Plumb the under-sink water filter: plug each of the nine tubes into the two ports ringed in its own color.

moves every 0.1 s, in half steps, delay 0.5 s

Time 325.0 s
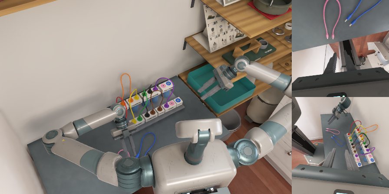C551 R576787482437577489482500598039e686746435 L482843423526577442591500541029e391791417

hold
hold
hold
hold
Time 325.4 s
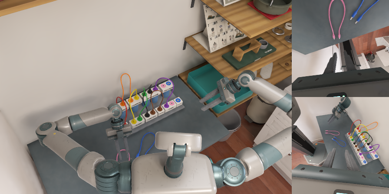C551 R575787468436577498496500600039e680746412 L475844422518577439596499528029e386792428

hold
hold
hold
hold
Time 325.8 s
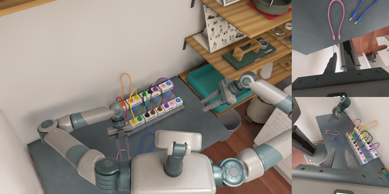C551 R577788469436577497496500600039e681746412 L477844423518577439596500528029e387792428

hold
hold
hold
R498502498 L498504498
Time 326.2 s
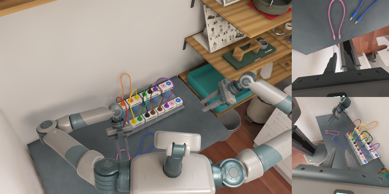C551 R576787468436577498496500600039e681746412 L476844422518577439596500528029e386792427

R498514498e497516504 L498514498e502516502
R498530498e497532504 L500530498e502534502
R498546498e497548504 L500546498e502550502
R500558498e499556504 L500558498e502556500
R500560498e499556504 L498560498e502556498
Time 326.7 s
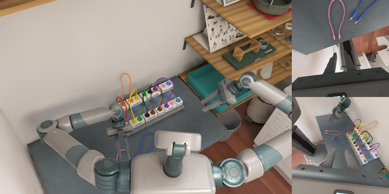C551 R576787468436577498496500600039e681746412 L476844422518577439596500528029e386792427

R498552498e499550504 L498554498e502550500
R498546498e497546504 L498548498e502548502
R499546496e497548504 L498548498e502550502
R498548498e497552504 L498550498e502552502
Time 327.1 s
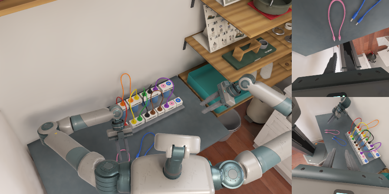C551 R576794469436577498496500600039e681753412 L476850422518577439596500528029e387799427

R498550498e497554504 L500550500e502552502
R498548498e497552504 L500548498e502552502
R500538498e497548504 L500538498e502548502
R500522498e497532504 L498522498e500532502
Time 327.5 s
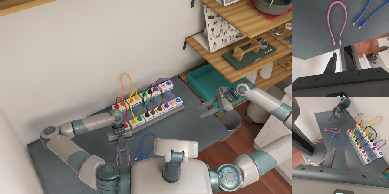C551 R576804469436577498496500600039e681763412 L476860422518577439596500528029e387809427

hold
hold
hold
hold
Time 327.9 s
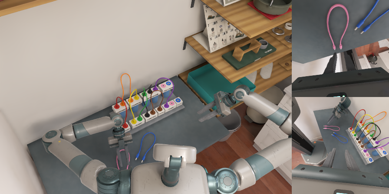C551 R576813469436577497496500600039e681772412 L476870422518577439596500528029e387818427

R498500498
L502500498
L504500499500502500500
L506500497500504500500
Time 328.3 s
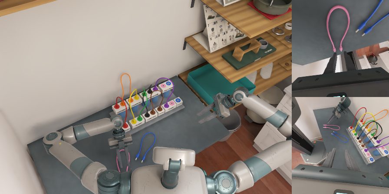C551 R576815469436577498496500600039e681774412 L476871422518577439596500528029e386819428

L506500497500506500500
L506500497
L506500499500504500500
hold
hold
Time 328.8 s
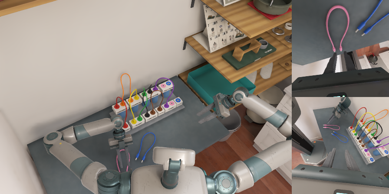C551 R576815469436577498496500600039e681774412 L476871422517577439596500527029e387820428

hold
hold
hold
L501506490
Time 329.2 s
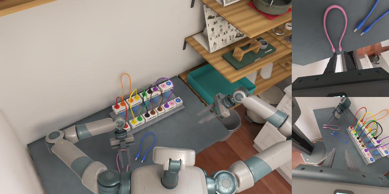C551 R576815469436577497496500600039e681774412 L478872422516577438597500525029e389820430

L503514480
L506526469
L509536461
L510546457
L510550459
L508550469
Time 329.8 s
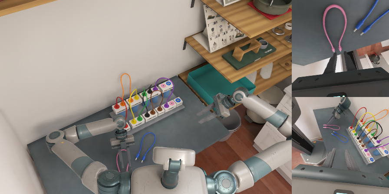C551 R576815469436577497496500600039e681774412 L478873421516577438597500524029e389821430

L505544478
L502534488
L501522494
L501512496
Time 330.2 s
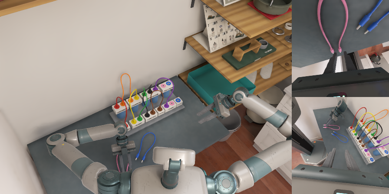C551 R576815469436577498496500600039e681774412 L480881414516577438597500524029e389826427

hold
hold
L498500498500500500471
hold
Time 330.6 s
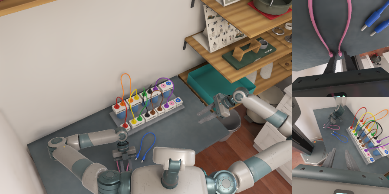C551 R576815469436577498496500600039e681774412 L480887411516577438597500525029e390830426

hold
hold
hold
hold
L498490498
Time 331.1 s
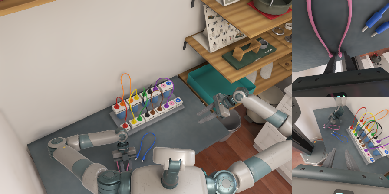C551 R576815469436577498496500600039e681774412 L481888411516577438597500525013e390830426

L500474498502502500500
L502446500504502501500
L504422503508504501500
L509394509516508504500
L514376516522512505500
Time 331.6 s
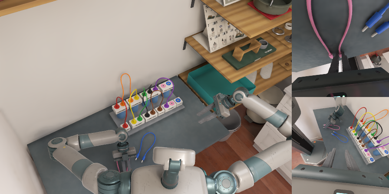C551 R576815469436577497496500600039e681774412 L480888411516577438597500525011e390830425

L521368523527516506500
L529366528531518506500
L536370535536520505500
L541372540538522503500
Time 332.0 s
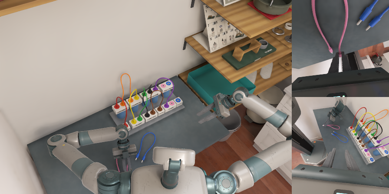C551 R576815469436577497496500600039e681774412 L481875412513581442597500522011e390824430

L546378547540522501500
L550382551542524502500
L555388556544524500500e581356541
L559392558547524498500e572346522
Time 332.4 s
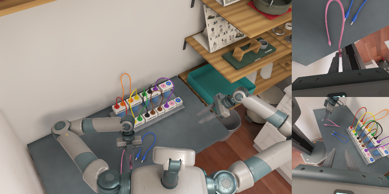C551 R576815469436577497496500600039e681774412 L486851417505591459599500511011e400806445

L564396563547524494500e564358506
L568400566547524492500e553368493
L569402572550526490500e548390488
L571406574550526490500e544410488
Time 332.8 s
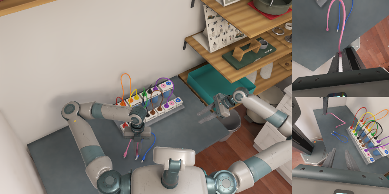C551 R576815469436577497496500600039e681774412 L495829427499599483600500496011e416783456

R500496502 L577408577548526486500e541442493
R501492508500500502500 L580410579549526484500
R505486521499500504500 L582414582547524484500
R508480531497500506500 L584416584545524482500
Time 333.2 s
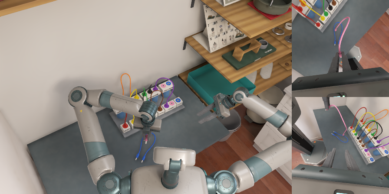C551 R576815469436577497496500600039e681774412 L508811439503599513598500481011e427757456

R510472544497500510500 L587418586543524482500
R513468556496500514500 L591420589541524479500
R514464564494500517500 L593422591539522479500
R515460571493502521500 L594424593535520480500
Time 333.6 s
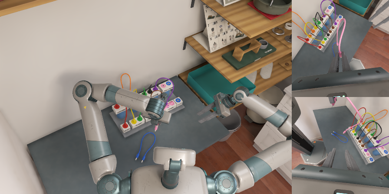C551 R577814470435576497496500600039e680774413 L522795454515591540594500465011e434747455

R515458573493502523500e476502541 L591430589529516482500
R512458574493502523500e474502543 L586438584524514485500
R508460574493502521500e469502548 L573448570516510488500
R501464571493502519500e467504548 L557460558
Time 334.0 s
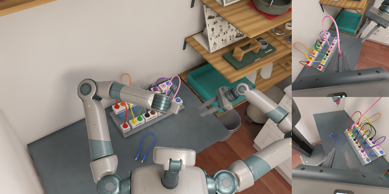C551 R580809480429571495495502600039e678774417 L539780470531576557588500452011e439747456

R494468564496502518500 L539472540
R489476553496502514500 L525482526502500498500
R483484540499502510500e473518539 L513490510
R476492525499502506500e477522533
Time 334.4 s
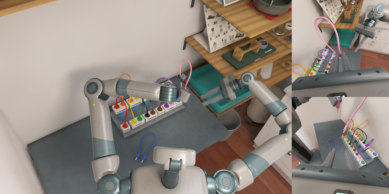C551 R582802494420559492495507600039e674775424 L555769486543563564583501444011e446748459

R476498513499502504500e485522522
R481500504e490516515
R490500499e495510507 L496498497
R494498497e495506507
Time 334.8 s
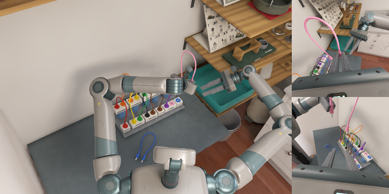C551 R581797505415551491495510599039e669776432 L562765492544562565582500443011e451748459

hold
hold
hold
hold
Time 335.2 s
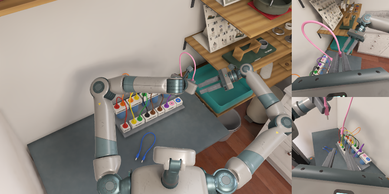C551 R578798507414550491496510599039e667779434 L562765492544562565582500443011e451748459

hold
R496498497 L497498496
hold
hold
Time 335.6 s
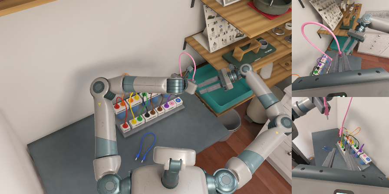C551 R578798507414550491496510599039e667779434 L562765492544562565582500443011e451748459

hold
hold
hold
hold
hold
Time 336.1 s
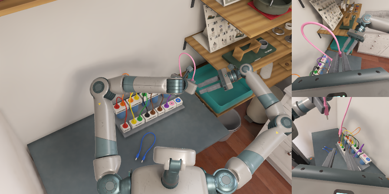C551 R578798507414550491496510599039e667779434 L561765492544562565582500443011e451748459

R491490495
R483480494498500500500
R469466494496500497500
R459454492495500495500
R449446491495500495500
R445444489495500495500
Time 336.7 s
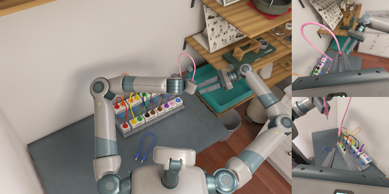C551 R578797507414550491496510599039e667779434 L561765492544562565582500443011e451748459

R439454488
R437468490
R435492489
R437510492500500500497
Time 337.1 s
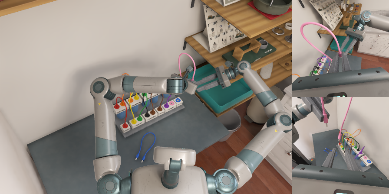C551 R571790506415551490496513599039e664775437 L561765492544562565583500444011e451748459

R444520493
R455518492500498500497
R469510494500500500500
R479506493
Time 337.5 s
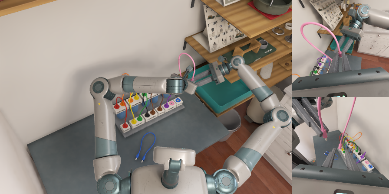C551 R560784505415552489496515599039e659772441 L561765492544562565582500443011e451748459

R486502496
hold
hold
R498498498500500500467
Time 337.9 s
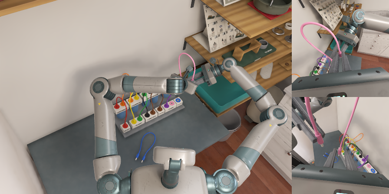C551 R552788504415552488496515599033e657773444 L561765492544562565582500443011e451748459

hold
hold
hold
hold
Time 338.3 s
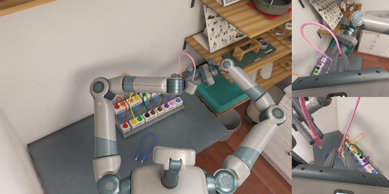C551 R550788504415552489496515599033e656774444 L561765492544562565582500443011e451748459

hold
R495500507500502500500 L496510503500498500500
R491502521502504502500 L492524511500494500500
R482508546504510503500 L489550525500488498500
R477512568505516505500 L487572537502480498500e506536515
R471516585507524507500 L484592546502472500500e518542519
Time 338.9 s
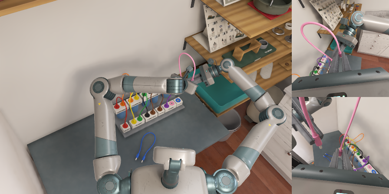C551 R551788504415552489496515599013e656774444 L561765492544562565582500443011e451748459

R470522591509530509500 L483600548502466500500e530544518
R471528593513534510500 L483604548500462500500e540550519
R472530591513534510500 L483604548502458500500e546550518
R472536591513534508500 L481604550502458500500
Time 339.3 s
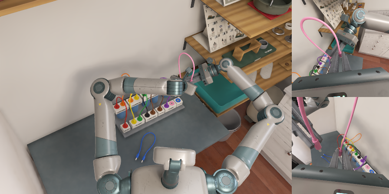C551 R548790511414551494501514599013e654775447 L560773496540562568586500449011e452752461

R472542589513534508500 L481604550502458500500
R472548589513534508500 L481606552502462500500
R472556585513530506500e471530524 L483610552502466500500e545568512
R475566581510524503500e460538529 L483614552500474498500e533572510
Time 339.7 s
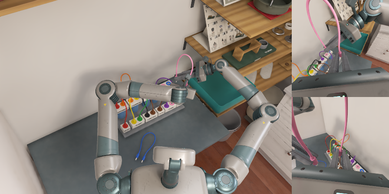C551 R543795528412546513519508598013e651779450 L558792506524561575595500470011e458760464

R476576577506516503500e449550536 L483616552500482498500e519572509
R477586570e441562536 L483618554
R478592562502504500500 L485620554
R481598548 L487622555
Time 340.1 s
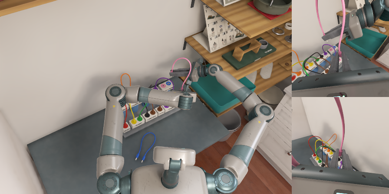C551 R538804545415540533537502593013e647784454 L555812516504561579600501495011e467772467

R485602538 L489620553e500576500
R490602527 L489614549
R494596517e456566510 L492606545
R495580509 L495590538
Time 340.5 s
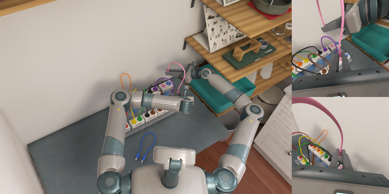C551 R535819558416538540543501590013e637793459 L552834526498561579600500503011e469785468

R497564504 L496572528
R496548499 L496550518
R498530498 L496530512
L497514506
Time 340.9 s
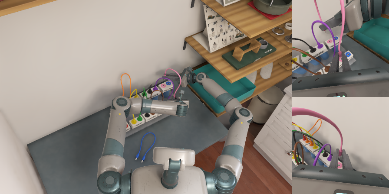C551 R533838565417538540543500590013e629807462 L550856536498561579600500503011e470798468

hold
hold
hold
R498502498 L499502496
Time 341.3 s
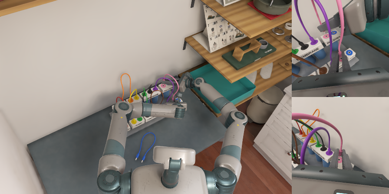C551 R532848566417538540544500590013e626813462 L550867541498561580600500502011e471805467

R500506498 L497506496
R501510496 L497510496
R499510496 L498510498
R498510498 L498510498
R498510498 L498510498
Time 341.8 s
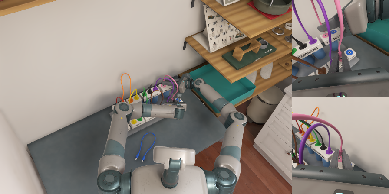C551 R533849566417538540544500590013e626814462 L550868541498561580600500502011e471806467

R498510498 L498510498
R499510496 L498510498
hold
hold
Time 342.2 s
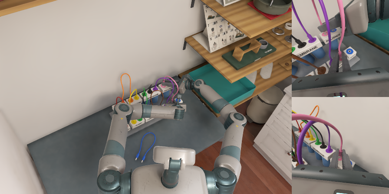C551 R533851565417538540544500590013e626815461 L550870541498561579600500502011e471808467

hold
R498518498 L498516498
R498526498 L498524498
R498532498 L498532498e508514497
